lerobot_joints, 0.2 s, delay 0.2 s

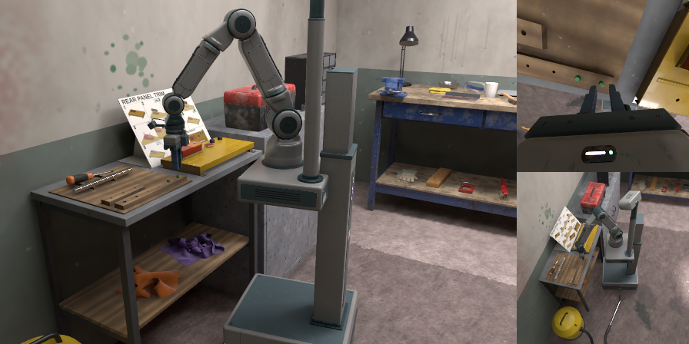R joints -31 20 3 124 -1 37 27, 396 219 917, -1 0 -100, 13 -99 0, 23. Torso joints 504. Base. Camera -361 1606 1433, 29 -90 -33, -95 -31 0
{"j1.pos": -30.8, "j2.pos": 19.6, "j3.pos": 2.6, "j4.pos": 123.9, "j5.pos": -1.3, "j6.pos": 36.8, "j7.pos": 27.1, "grip.pos": 21, "t1.pos": 504.1, "forward.pos": 0.0, "left.pos": 0.0, "turn_left.pos": 0.0}

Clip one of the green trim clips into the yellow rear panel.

{"j1.pos": -31.1, "j2.pos": 20.4, "j3.pos": 2.7, "j4.pos": 123.9, "j5.pos": -1.4, "j6.pos": 36.0, "j7.pos": 27.3, "grip.pos": 21, "t1.pos": 504.1, "forward.pos": 0.0, "left.pos": 0.0, "turn_left.pos": 0.0}
